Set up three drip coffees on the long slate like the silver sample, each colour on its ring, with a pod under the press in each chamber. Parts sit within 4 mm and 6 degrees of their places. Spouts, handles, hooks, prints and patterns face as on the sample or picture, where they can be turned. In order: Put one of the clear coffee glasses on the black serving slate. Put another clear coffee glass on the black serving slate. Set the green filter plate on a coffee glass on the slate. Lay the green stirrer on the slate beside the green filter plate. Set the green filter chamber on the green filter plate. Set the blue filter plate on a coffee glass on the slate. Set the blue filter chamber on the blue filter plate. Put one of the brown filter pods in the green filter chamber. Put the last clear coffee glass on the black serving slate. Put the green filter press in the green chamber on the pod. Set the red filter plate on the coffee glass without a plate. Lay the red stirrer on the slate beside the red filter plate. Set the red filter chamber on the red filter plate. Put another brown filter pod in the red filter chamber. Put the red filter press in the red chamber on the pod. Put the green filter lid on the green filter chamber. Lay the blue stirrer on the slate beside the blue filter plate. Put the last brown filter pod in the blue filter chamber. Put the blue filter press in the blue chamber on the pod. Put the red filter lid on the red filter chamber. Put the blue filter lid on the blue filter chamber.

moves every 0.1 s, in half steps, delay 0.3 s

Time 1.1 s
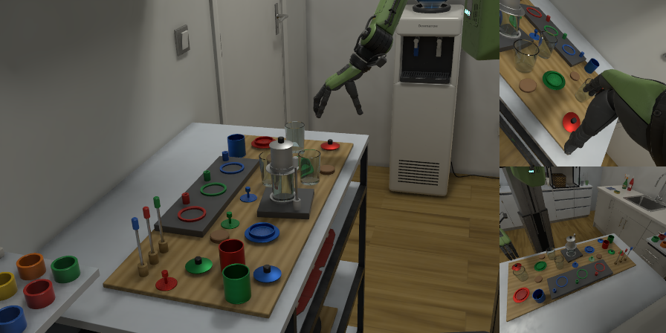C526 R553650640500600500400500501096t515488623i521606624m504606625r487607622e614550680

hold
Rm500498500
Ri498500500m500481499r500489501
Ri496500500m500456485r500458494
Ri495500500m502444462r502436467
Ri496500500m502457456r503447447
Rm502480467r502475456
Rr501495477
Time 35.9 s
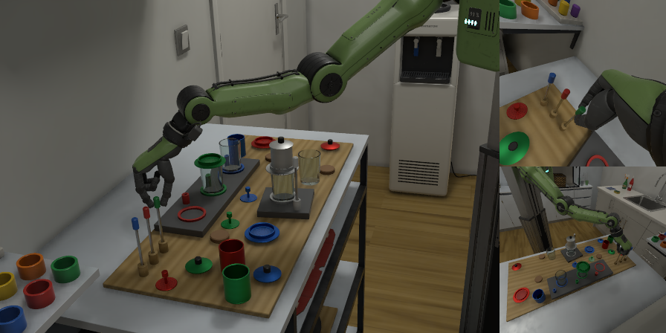C526 R439649520501599490400500493003t515533624i516558626m506544575r490540566e532598555

R501486499m500500497r500500497
R501468499m500500497r500500497
R501444501
R502428507500504500500
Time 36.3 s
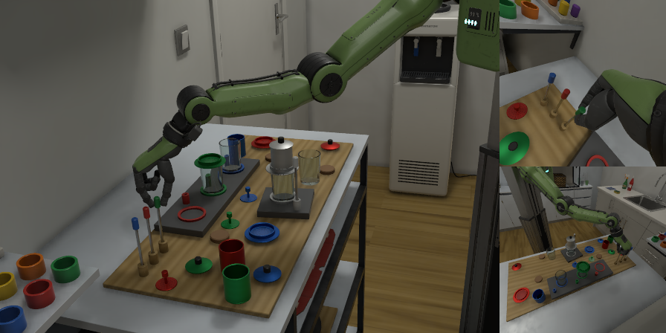C526 R439649520501599490400500493002t515533624i516558625m506544572r490540564e532598555

R505432527500510500500t500505499m500500498r500501499
R508450552500516500500
R508468580500524500500
R503478600500530500500
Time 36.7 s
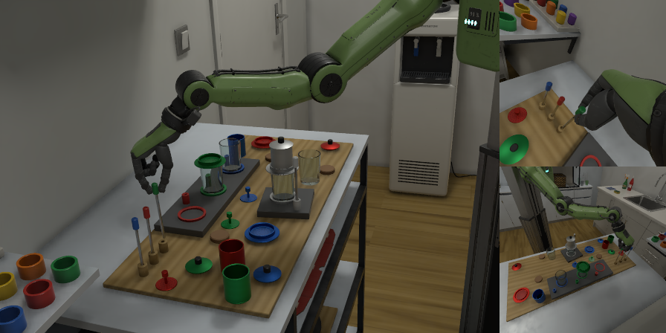C526 R440635522500599489400500496002t515534624i516558625m507544569r490540561e532598557

R499484610500534500500
R496484613501536499500
R495484612501536499500
R498484612500538500500
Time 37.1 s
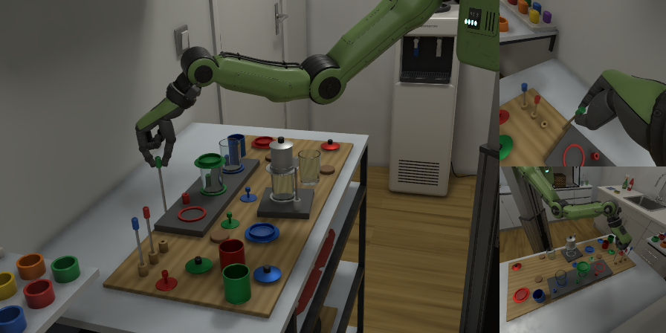C526 R441630541498599489401500516002t515534624i516558625m507544568r490541561e533602568

R503486609500538500500
R509484606500538500500
R519486599501538499500
R528486591500538500500
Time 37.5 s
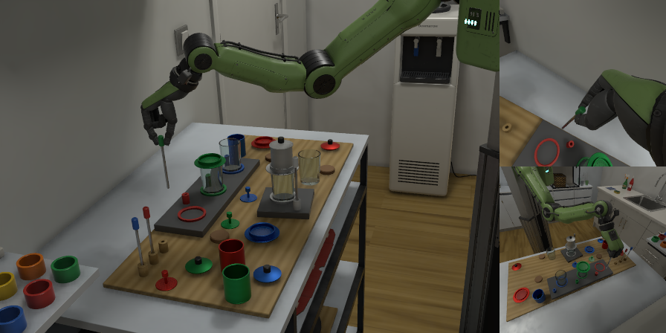C526 R440627560496599490408500538002t515534624i516558625m507544568r490541561e532602580

R538490581500538500500
R545490571500538500500
R549496561501536499500
R550504552501534499500
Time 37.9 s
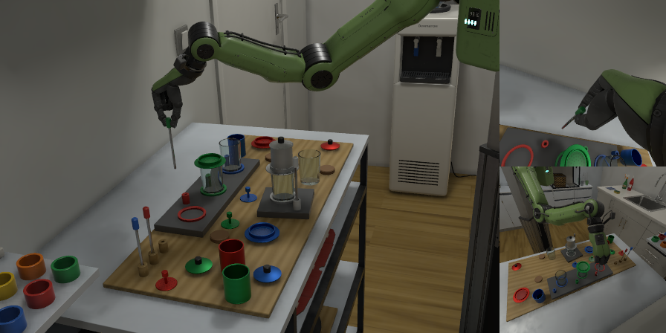C526 R444625580493599491421500562002t515534624i516558625m507544568r490541561e534602592

R547512540501530499500
R540516530500524500500
R530514521500518500500
R521510512500512500500
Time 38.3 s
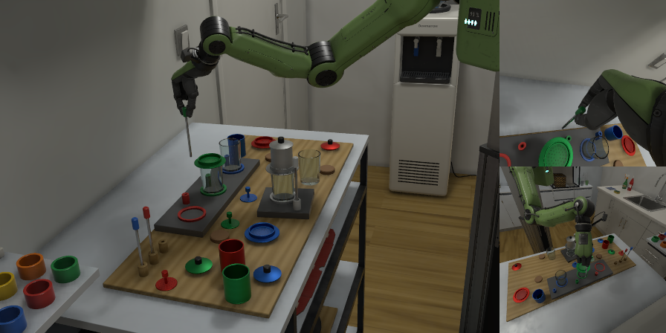C526 R453625592492599493439500579002t515534624i516558625m507544568r490541561e539604600

R511506505
R506504503501502499500
hold
hold
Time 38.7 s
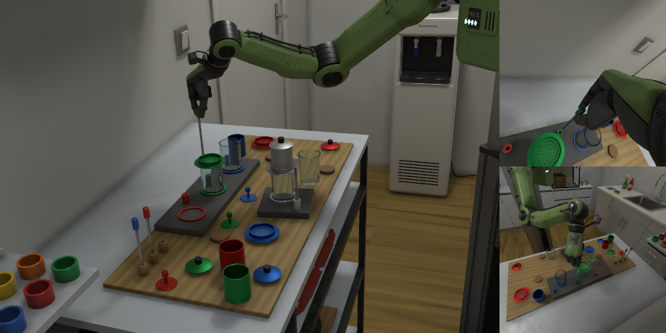C526 R459627596490599495449500586002t515534624i516558625m507544568r490541561e542605603

hold
R499510499500500500500
R499522499500498500500
R499530499
